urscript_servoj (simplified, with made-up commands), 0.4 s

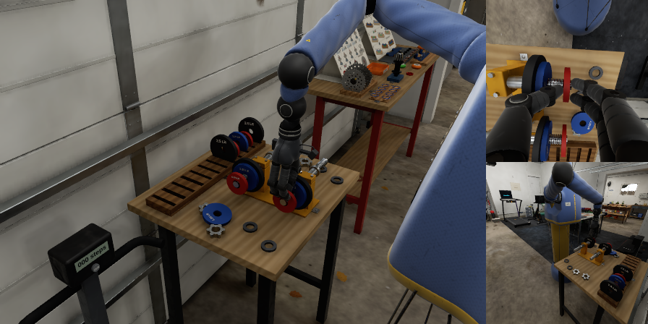R joints 104 19 -110 126 -71 2 94, 551 -8 145, 0 0 -100, -18 98 0, 12, tips 0 -18 176, 15 16 179, -15 17 178. Torso joints 737. Base. Camera -73 807 831, 61 -62 -50, -71 -70 1
servoj([1.8232, 0.3323, -1.9147, 2.1944, -1.2406, 0.0412, 1.6460])
rq_move(235)
set_thumb([0.000, -0.018, 0.176])
set_index([0.015, 0.016, 0.179])
set_middle([-0.015, 0.017, 0.178])
set_torso([0.737])
set_base([0.000, 0.000, 0.0000])

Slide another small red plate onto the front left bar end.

servoj([1.8420, 0.3342, -1.9140, 2.1984, -1.2362, 0.0589, 1.6481])
rq_move(215)
set_thumb([0.000, -0.025, 0.177])
set_index([0.015, 0.020, 0.179])
set_middle([-0.015, 0.021, 0.178])
set_base([0.000, 0.000, -0.0005])
